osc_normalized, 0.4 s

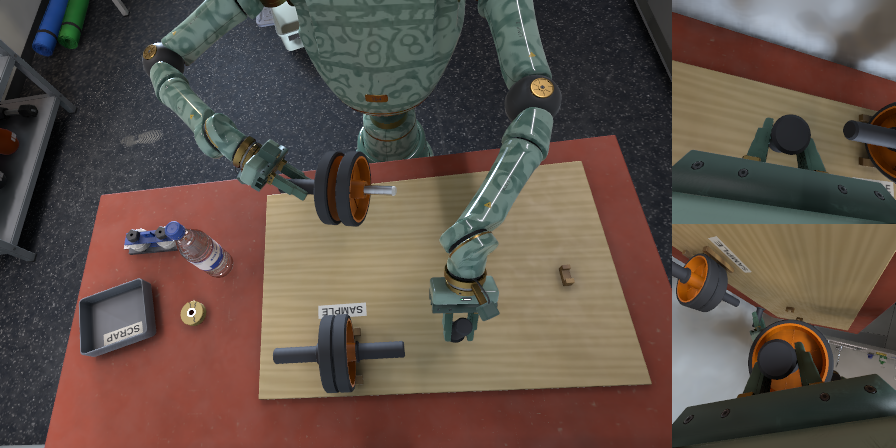R 495 -92 190, 31 87 -38, -88 10 -47, 30. L 728 239 95, 57 3 -82, 18 -98 8, 30. Base. Camera 876 172 937, -37 -22 -90, -17 97 -17

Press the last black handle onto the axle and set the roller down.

[0.012, 0.026, -0.024, -0.008, 0.016, 0.000, 0.99, -0.292, -0.035, 0.176, -0.488, 0.218, 0.214, 0.63, 0.000, 0.000, 0.000]
